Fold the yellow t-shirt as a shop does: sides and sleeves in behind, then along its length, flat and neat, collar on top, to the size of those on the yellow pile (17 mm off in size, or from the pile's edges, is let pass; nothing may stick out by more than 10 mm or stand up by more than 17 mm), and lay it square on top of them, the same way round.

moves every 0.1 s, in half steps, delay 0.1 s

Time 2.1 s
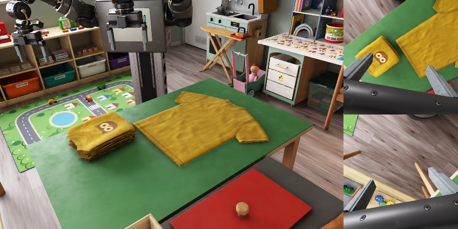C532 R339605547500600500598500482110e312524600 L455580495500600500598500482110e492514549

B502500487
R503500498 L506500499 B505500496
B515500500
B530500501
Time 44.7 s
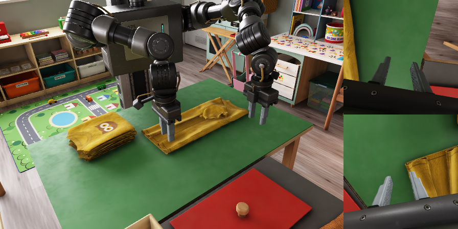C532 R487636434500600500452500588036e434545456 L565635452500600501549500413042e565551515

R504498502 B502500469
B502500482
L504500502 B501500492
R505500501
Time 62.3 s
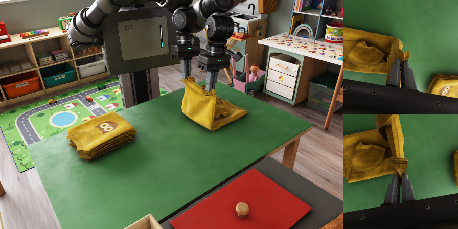C532 R508614501499597476420485442006e458526490 L528614473487599491420484442005e576529526

hold
hold
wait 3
L497500499
R497500499 B500500502
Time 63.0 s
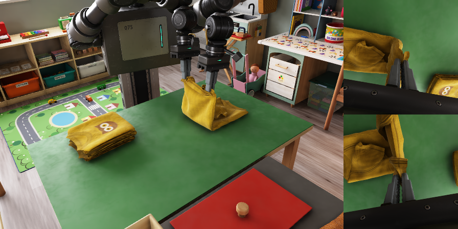C532 R508614501499597476420485442006e458526490 L528614474487599491420485442005e576529526

L496500498 B500500504
R496500498500502500500 L496500498 B500500507
R496500498 L495500496 B500500508
R494500497 L493500495498502501500 B500500510
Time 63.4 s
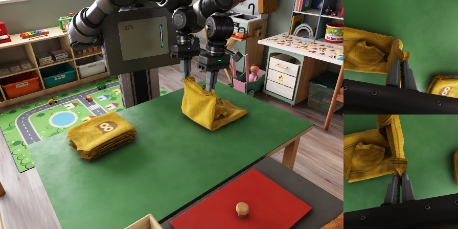C532 R508614501499597476420485442006e459526490 L528614474487599491420485442005e576529526

R493500495498502501500 L489500493500504500500 B500500511
R489498493500504500500 L485498490500504500500 B500500513
R486498492500506500500 L484498488500504500500 B500500514
R485500490501506502500 L481500488498504501500 B500500515
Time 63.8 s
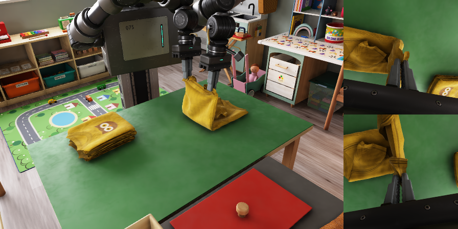C532 R509614502499597475421484441006e461526489 L529614475488599491421485441005e576530529

R485500490501506502500 L478500485500506500500 B500500516
R484500488500506500500 L477500483500506500500 B500500518
R481500488500506500500 L474500483500506500500 B500500520
R479500487500506500500 L473500481498506501500 B500500521
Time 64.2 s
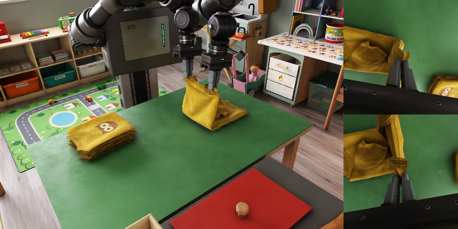C532 R510614503499597476421485440006e464526486 L531614476488599491421485440005e575530532

R478500485500508500500 L470498480498508501500 B500500522
R477500483500508500500 L469500478500508500500 B500500522
R475500484500510500500 L466500476500508500500 B500500523
R472500484500510500500 L465500474500508500500 B500500524
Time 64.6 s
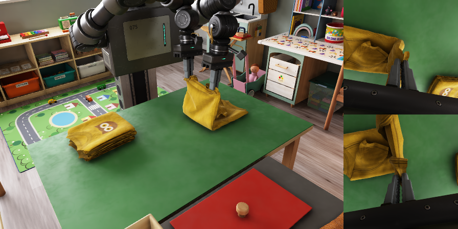C532 R511614503500597476422485439006e466526484 L532614476488599490422484439005e573530534

R474498483500510500500 L463498475500510500500 B500500525
R473500481498510501500 L466500476500510500500 B500500525
R472500479498510501500 L463500475498510501500 B500500526
R470500480500510500500 L462500473498510501500 B500500525
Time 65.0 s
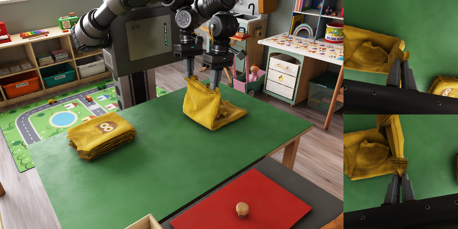C532 R511614503500597476422485439006e470526481 L532614477488599491422485439005e570530537

R470498480500510500500 L461500472500510500500 B500500526
R470500480501510502500 L460500470500510500500e456496472 B500500526
R470500480501510502500 L458500471500510500500 B500500526
R470500480500510500500 L461498472498510501500 B500500525
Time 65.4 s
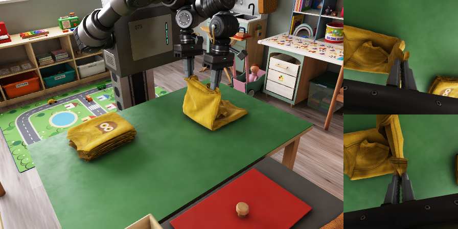C532 R511614504500597476422484439006e473526478 L532614477488599491423484439005e566530540

R470498480500512500500 L461498472498510501500 B500500525
R470500480500512500500 L461500472500510500500 B500500525
R472500479498510501500 L462500473500510500500 B500500524
R472500479498510501500 L462500473500510500500 B500500524
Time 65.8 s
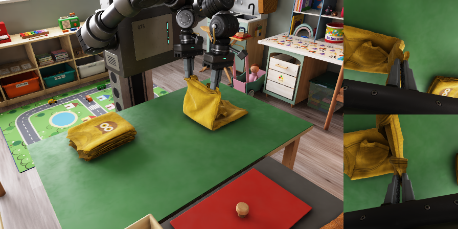C532 R511614504500597476422485439006e477526475 L532614477487599490423484439005e562531542

R472498479500510500500 L462500473500510500500 B500500523
R473500481500510500500 L463500475500510500500 B500500522
R473500481500510500500 L465500474500510500500 B500500521
R474500483500510500500 L465500474498508501500 B500500520
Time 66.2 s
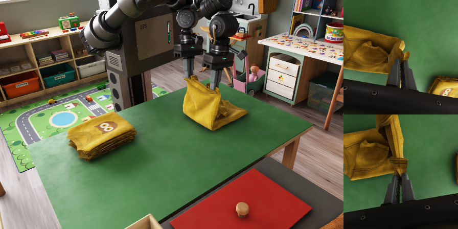C532 R511614503500597476422485439006e480526472 L532614476488599491422484439005e557532544

R475500484500508500500 L466500476498508501500 B500500518
R475500484501508502500 L467500479500508500500 B500500517
R478500485501508502500e483492487 L470498480500508500500 B500500516
R480500486500508500500e484492488 L473498481500506500500 B500500514
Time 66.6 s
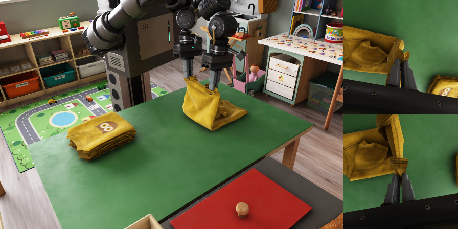C532 R510614503500597476422485440006e483526470 L531614476487599491422484440005e552533545

R481500488498506501500 L476500482500506500500 B500500513
R482498489500506500500 L477500483500506500500 B500500511
R485498490500506500500 L480500486500506500500 B500500510
R486500492500506500500 L481500488498504501500 B500500508
